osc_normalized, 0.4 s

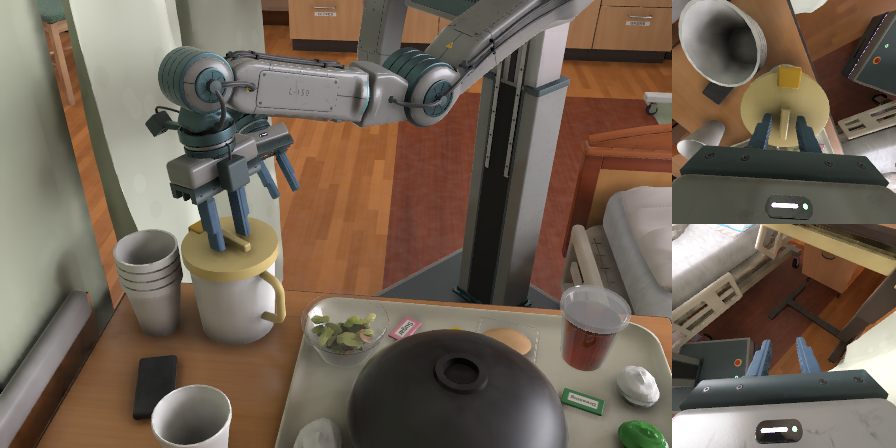R 517 -61 825, 0 74 -68, 100 0 0, 35. L 792 227 993, -3 14 -99, -98 -22 0, 35. Camera 1139 899 1506, -51 -65 -56, -79 62 -1

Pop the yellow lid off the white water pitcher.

[0.000, 0.000, 0.000, 0.000, 0.000, 0.000, 0.36, -0.024, 0.129, 0.053, -0.266, -0.067, 0.015, 0.37]
